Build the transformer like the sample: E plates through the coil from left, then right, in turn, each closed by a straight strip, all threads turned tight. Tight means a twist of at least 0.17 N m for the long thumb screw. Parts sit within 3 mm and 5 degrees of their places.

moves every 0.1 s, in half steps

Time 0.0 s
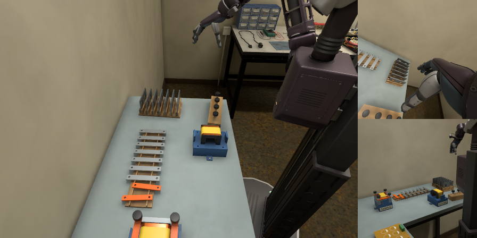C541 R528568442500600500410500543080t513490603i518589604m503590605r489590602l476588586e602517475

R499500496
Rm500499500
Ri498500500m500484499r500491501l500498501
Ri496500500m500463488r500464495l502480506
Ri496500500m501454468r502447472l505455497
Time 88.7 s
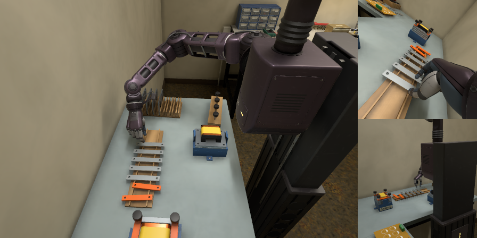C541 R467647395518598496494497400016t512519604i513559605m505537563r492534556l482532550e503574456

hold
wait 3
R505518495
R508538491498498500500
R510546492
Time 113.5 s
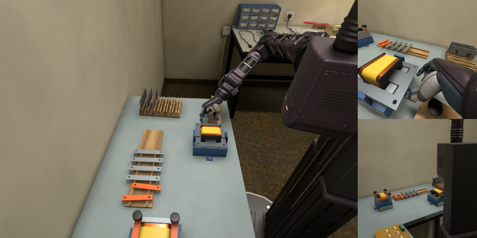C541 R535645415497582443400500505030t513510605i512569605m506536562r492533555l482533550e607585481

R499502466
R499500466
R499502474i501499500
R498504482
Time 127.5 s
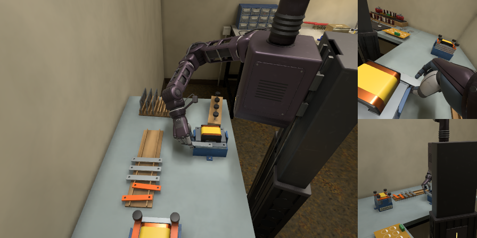C541 R515645385543590494491497400012t513523604i514559605m506537553r491536547l482535543e524591469

Rt501497500
Rt501497500i500498500
Rt501496500
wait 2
R502498498t501496501
R502488498
R498476498
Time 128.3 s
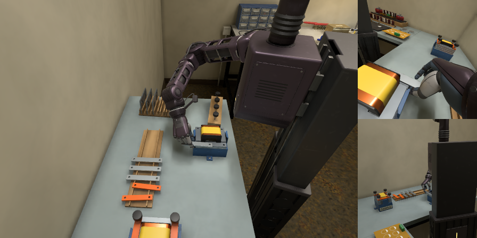C541 R515644385543590494491497400013t513522604i513558605m506537553r491536547l482535543e524591469

R479474494t502496501
R457478489
R433488479t500497500m500499502r500500501l500500501
R425498476t499500499i500501500m500500505r500499504l501497503
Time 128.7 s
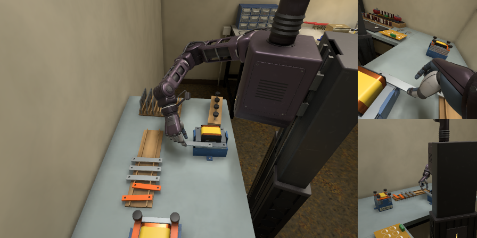C541 R508640383543590494491497400016t514518605i513558605m506537553r491536547l482535543e520589466

R440512480m500499506r500499503l500499503
R464522488t499501500m500500505r500499505l501498503
R493524495i499501500m500500504r500499504l500500504e497508490
R514518497r500499504e502502502
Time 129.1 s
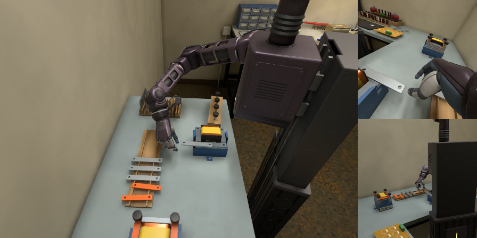C541 R500644380544590494491497400016t513519605i513559605m506537561r492534554l482533548e516591460

R532510497m499500502r500500502
R546504495r500500501l500500501
R554500496t499500500m500500501r500500501
R554498496
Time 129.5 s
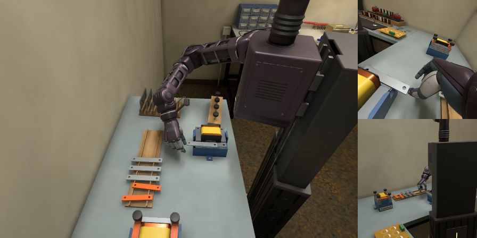C541 R508645380543590494491497400016t512519605i512560605m505536562r492534555l482533550e519591463

R548500495
R540500496
R530500497
R520500496
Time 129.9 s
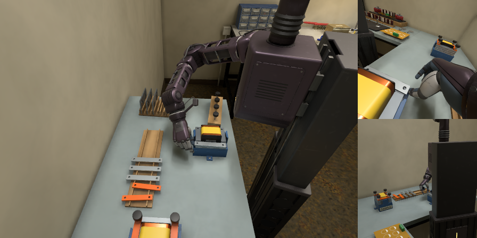C541 R516645380543590494491497400016t512519605i512560605m505536562r492534556l482533550e521592465

hold
R500498498
R486488498
R474474497
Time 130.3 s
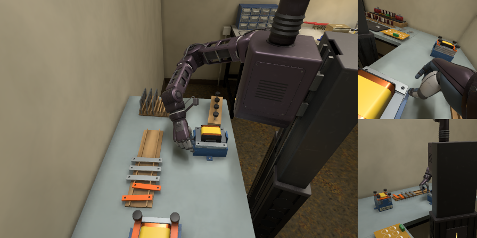C541 R515643380543590494491497400016t512519605i512560605m505536562r492534556l482533550e521592465

R471456491
R476442486e477462494
R486434485
R495438488
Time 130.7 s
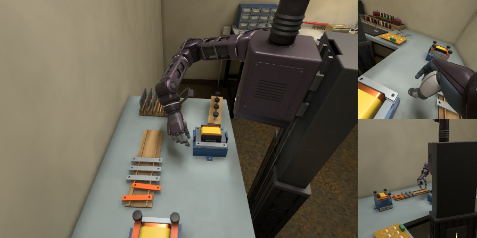C541 R510632378543590494491497400016t512519605i512560605m506536562r492534556l482533550e517585464

R501462492
R501484494
hold
hold
hold
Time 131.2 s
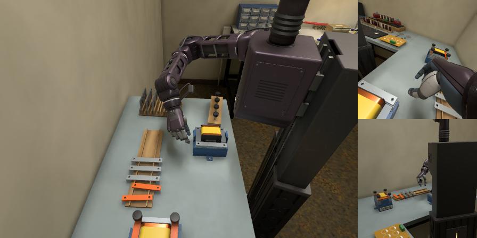C541 R510629377543590494491497400016t512519605i512560605m505536562r492534556l482533550e516583464

hold
R487512509505508506500t500495500i500505500
R470524521511516513500t500490500i500510500
R450536538518524522500
R435542547523530528500
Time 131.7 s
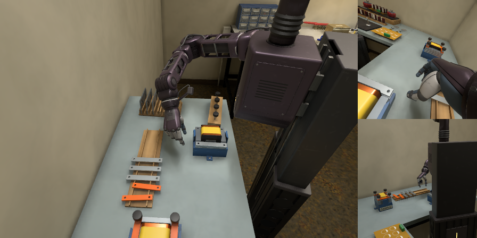C541 R505633381536593496482503402028t512511605i512568605m505536562r492534556l482533550e517581466

R426540556526536533500e510472521
R422534563524536536500e512476521
R422526565520534536500
R423520569518534538500
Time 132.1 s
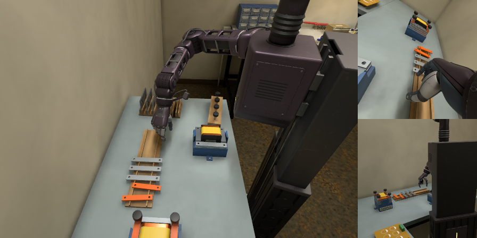C541 R489640394514599505458511410031t512509605i512569605m505536562r492534556l482533550e520577470

R423510571516532540500
R425504572515530543500
R426494574513528545500
R428486574509528547500
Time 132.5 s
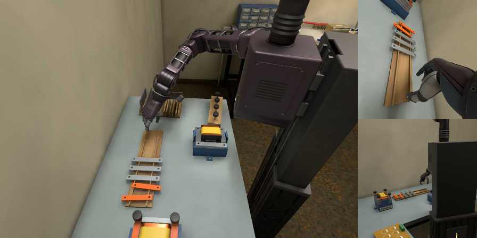C541 R473641409488598515438504422031t512509605i512569605m505536562r492534556l482533550e526579476

R434476576507524549500
R438468575506520552500
R444456576506514556500
R452448576504508558500
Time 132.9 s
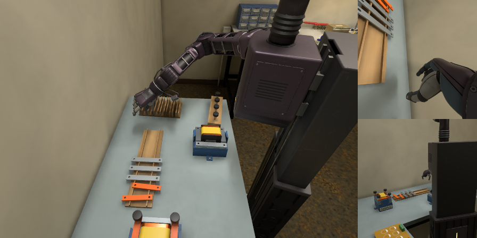C541 R461636422462590521429487431031t512509605i512569605m505536562r492534556l482533550e536585481

R466438572505498562500
R481434568505488564500
R508440559510474557500
R536456550515462549500
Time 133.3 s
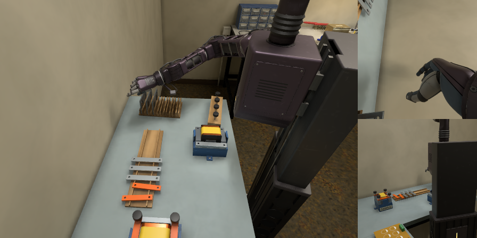C541 R454622438425564520446460426031t512509605i512569605m505536562r492534556l482533550e551590486

R565484543524452534500
R585514543532450517500
R589536545536458502500
R585548545537468492500
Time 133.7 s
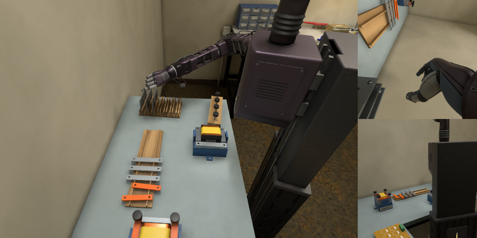C541 R468622447413550505478470407031t512509605i512569605m505536562r492534556l482533550e569587491

R580556548537476486500
R572554553535482484500
R557546546529490487500
R540536536523496491500
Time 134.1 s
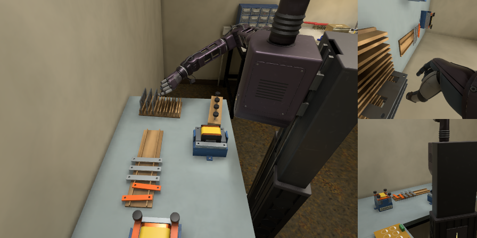C541 R483633457417556506488494401031t512509605i512569605m505536562r492534556l482533550e577579494

R514536521513498495500
R493540509
R480542500
R480538498
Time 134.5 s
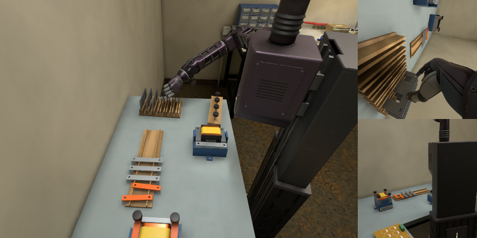C541 R483641460419557509490500401031t512509605i512569605m505536562r492534556l482533550e576581493

R486524500
hold
R500500498
hold
hold
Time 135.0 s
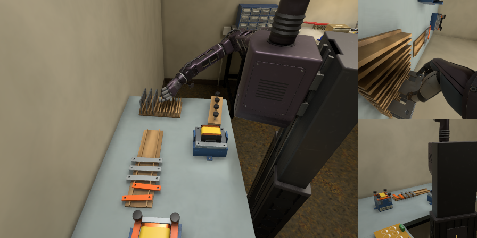C541 R481644460419557509489500401031t512509605i512569605m505536562r492534556l482533550e574584493

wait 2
R482512500
R466524502
R458530501
R464524502
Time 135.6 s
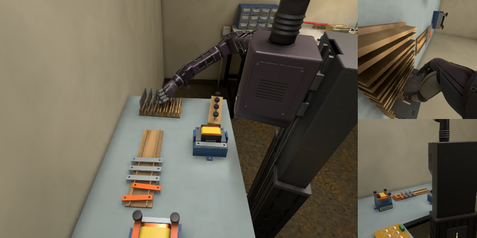C541 R476648461419557509489500401031t512509605i512569605m505536562r492534556l482533550e569587491

R480512500
R494504499
hold
hold
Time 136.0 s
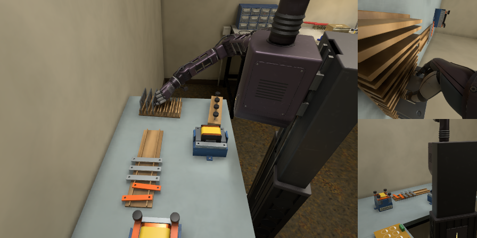C541 R474649461419557509489500401031t512509605i512569605m505536562r492534556l482533550e567589490

hold
Rt500506500i500495500
hold
Rt500506500i500495500
Rt500501500i500495500
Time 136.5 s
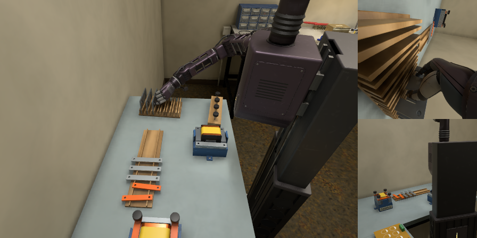C541 R474649461419557509489500401024t512514605i512564605m505536562r492534556l482533550e567589490

Ri500499500
Rt501507499i501494499m500500499r500500499
Rt501513498i501489498m500500497r500500497l501500498
R500496498t502516497i502486497
R500478498t501515497m500500497
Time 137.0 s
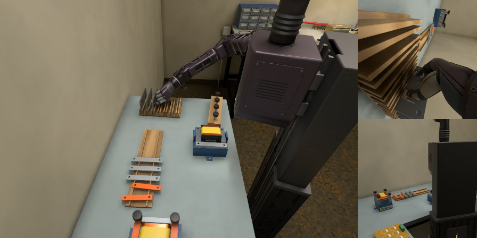C541 R474649461419557509489500401022t513515605i513563605m505537560r492534553l482533548e567589490

R500456498t501516497i502484497m500500497r500500498l501500498
R500428498500500500500r500500498
R502412496m500500497r500500498l500500498
R500398498e516438516
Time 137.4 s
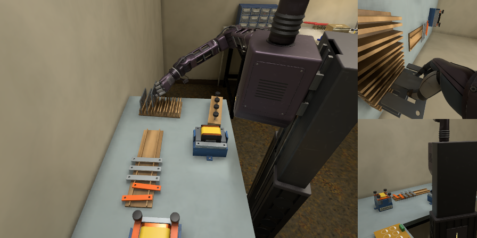C541 R474635461419558509489500401022t513515605i513563605m506537556r492534551l482533546e568580493

R500396498m500500497r500500498l500500498
R500408498
R502428496
R502458496m500501499r500501498l500501499
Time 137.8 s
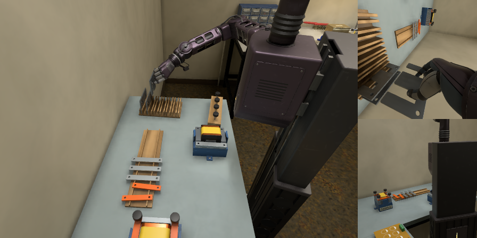C541 R474620461419558509489500401022t513515605i513563605m506537554r492534549l482533544e570570495

hold
hold
hold
hold
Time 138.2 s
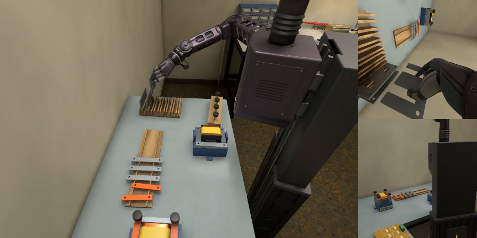C541 R474618461419558509489500401022t513515605i513563605m506538553r492534548l482534543e571569495

hold
R500498496
hold
hold
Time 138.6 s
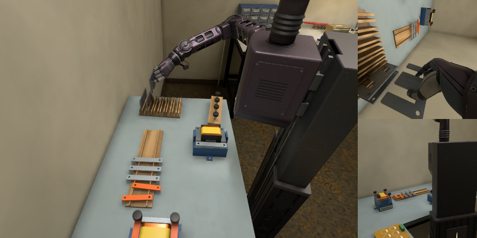C541 R473618461419558509489500401022t513515605i513563605m506538553r492534548l482534543e570569495

hold
R514496480499490490500
R530496461500480478500
R546496441500470464500
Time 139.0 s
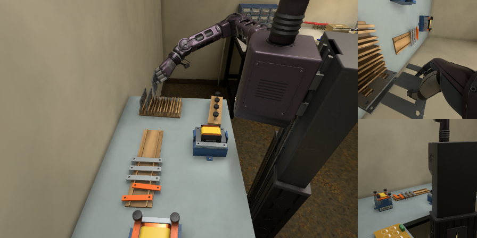C541 R477618456424565502498500400022t513515605i513563605m506538553r492534548l482534543e570568495

R556498426501462454500
R562500419505458449500
R563500417509456449500
R565500415513456448500
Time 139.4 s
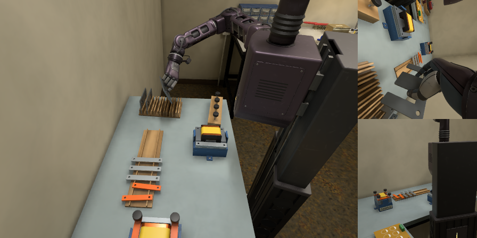C541 R490619441451586487526500403022t513515605i513563605m506538553r492534548l482534543e562563495

R565500413517456450500e417464479
R565500411521456451500e406462470
R565502411525456451500e393464455
R565502411527456453500
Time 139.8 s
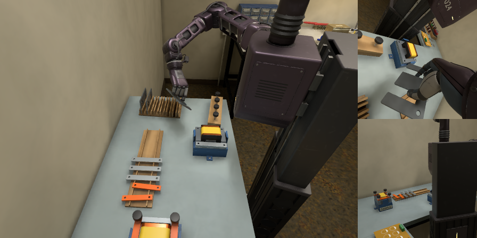C541 R504621424486599492553501415022t513515605i513563605m506538553r492534548l482534543e543556489

R565502409530456457500
R567502408532456460500
R567504408536456462500
R567504408539458466500
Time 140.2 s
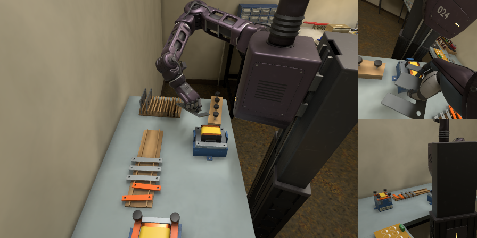C541 R516621409510599511574500433022t513515605i513563605m506538553r492534548l482534543e519552471

R566506406541458467500
R567506410539460474500
R563506417538462478500e433528342
R551504432533470484500e458542372
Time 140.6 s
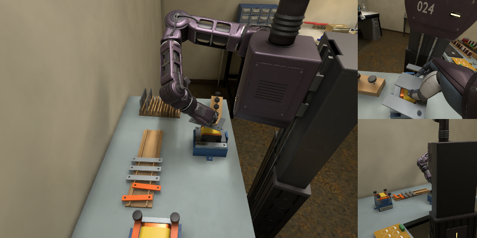C541 R529622393521588542590500456022t512515605i513563605m506538553r492534548l482534543e501554440

R537504450523478489500e476548412
R521502474512488495500
hold
hold
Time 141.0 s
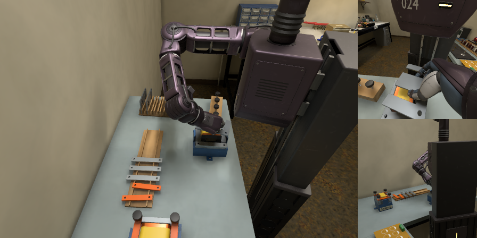C541 R534623387520582554594500465022t512516605i513563605m506538553r492534548l482534543e498560428

hold
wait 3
R502500500
hold
hold
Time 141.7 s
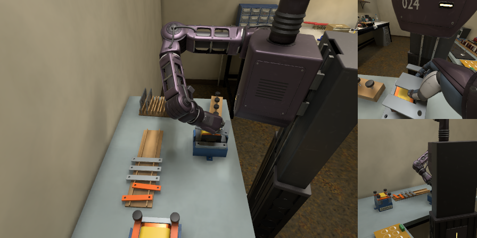C541 R534623387520582553594500465022t512516605i513563605m506538553r492534548l482534543e498560429

hold
B500501505
B499504518
B497508536
Rt503516497r500501499l500501499 B496511552
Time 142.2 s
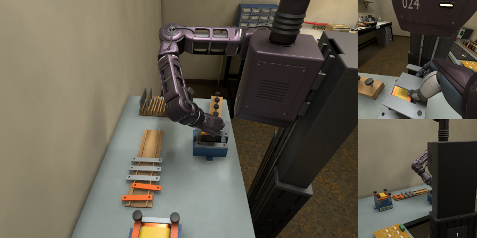C541 R533623384517582554595500470022t512516605i513563605m506538553r492534548l482534543e496560423

B496514562
B496515566
B496514562
B496511552
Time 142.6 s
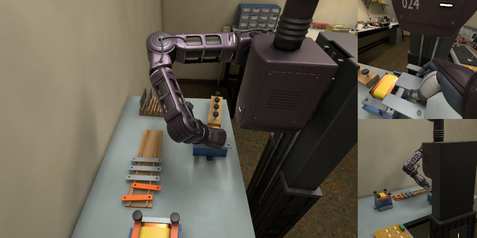C541 R531623369507582557599500488022t512515605i513563605m506538553r492535547l482535542e488560402

B497507536
B499503517
hold
hold
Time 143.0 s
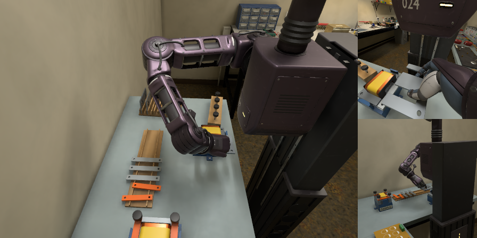C541 R532623364503582557600500494022t512515605i513563605m506538553r492535547l482535542e486560393

hold
hold
hold
R504526501
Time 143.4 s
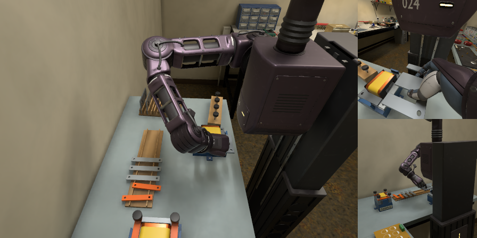C541 R532623364503582557600500494022t512515605i513563605m506538553r492535547l482535542e486560394

R505556507502500500500e502574511
R504574519e503594525
R505574529e506582534
R503560537e506552534
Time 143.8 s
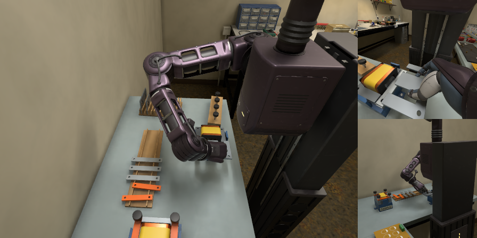C541 R533636368504582558600500494022t513515605i513563605m506538553r492535547l482535542e487574398

R505544536e504534533
R504522523e504522523
R502506509e502510511
Re500500502
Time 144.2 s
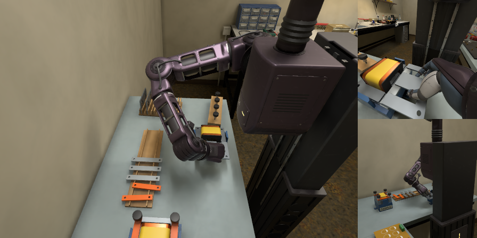C541 R533642373503582558600500494022t512515605i513563605m506538553r492535547l482535542e487580403

hold
hold
hold
hold
R502500511498500500500e498492508
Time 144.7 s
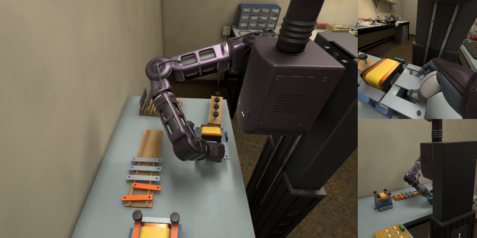C541 R533642373503582557600500494022t512515605i513563605m506538553r492535547l482535542e487580402

R502502523498500502500e495480517
R502502533e494474519
R503500535e493466515
R505498538e493462515
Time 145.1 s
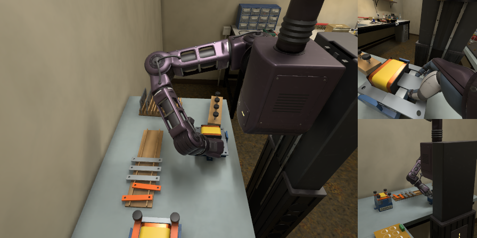C541 R533642379503583556600501494022t513515605i513563605m506538553r492535547l482535542e486575405

R503498537t502512498i501488498e494468519
R503500527t501504500i500496500
Rt500499500i500501500
R502500502500500500500t499497500i500503500
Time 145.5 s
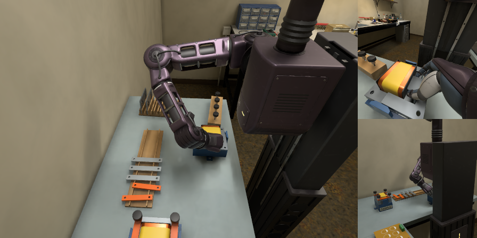C541 R534642384503583556600501494023t513515605i513563606m506538553r492535547l482535542e486571408

Rt500495500i501505500
Rt500494500i500505500m500499504r500500503l500499503
R500498498i500503500m500499506r500499503
R501488494m500499506r500499506l500498505
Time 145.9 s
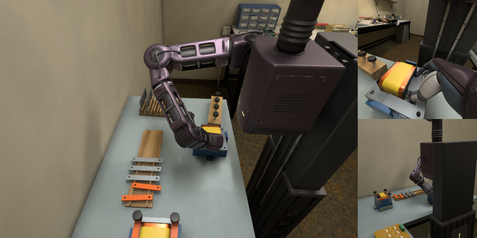C541 R534642385503583556600501494031t513509605i513569606m506537557r492535549l482534545e486571408

R500478488502498498500t500500499m500500505r500500504l500499502
R501478474t500501500l500500501
R500486459r500499503l501500503
R499496443t500501500m500500501r499500502l501500501e504526466
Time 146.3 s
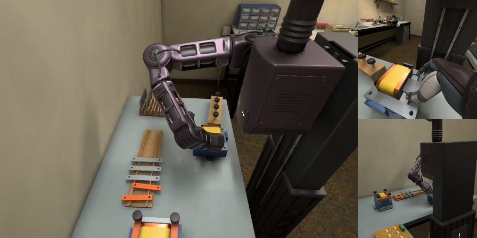C541 R533639380503582557600500495031t513509605i513569606m506536561r492534554l482533548e486570405

R498504436r500499502l500500502e508546471
R498514449l500500501e510554478
R500524469e509542485
R501526494e506528499
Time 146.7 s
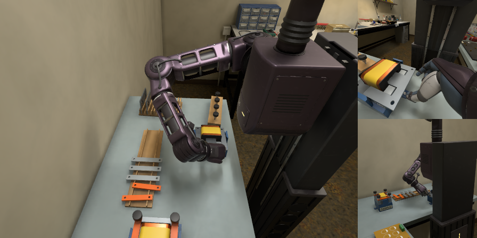C541 R533641370503582557600500495030t513510604i513569606m506536562r492533556l482533550e487579400

R502522513e504518513
R501512525e500504522
R504504531e496488520
R502500531e493474513
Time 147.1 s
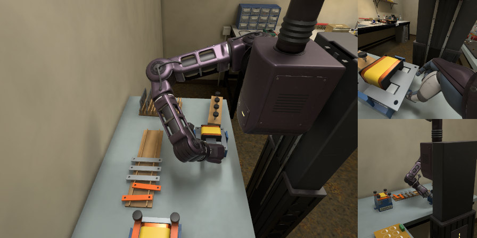C541 R533644374503582557600500495030t513510604i513569606m506536562r492533556l482533550e487580403

R503500529e493466507
R502502523i500499500e495476505
R503504517
R502504511
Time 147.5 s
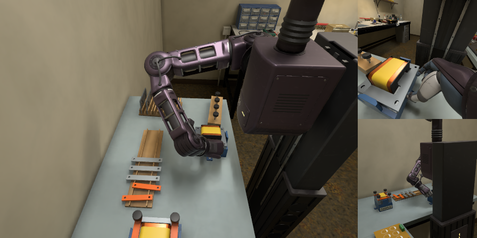C541 R533644379503582557600500495030t512510604i513569606m506536562r492533556l482533550e486575404

R501504506
R501502504
R502498500
R500488490
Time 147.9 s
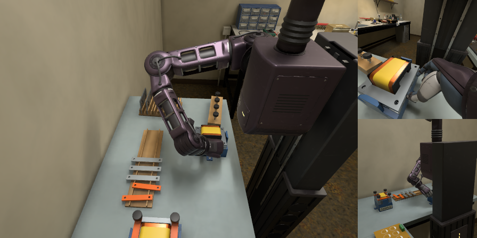C541 R533644380503582557600500495030t512510604i512568605m506536562r492533556l482533550e486575405

R500472478
R500448467e498484489
R500430465
R499426473
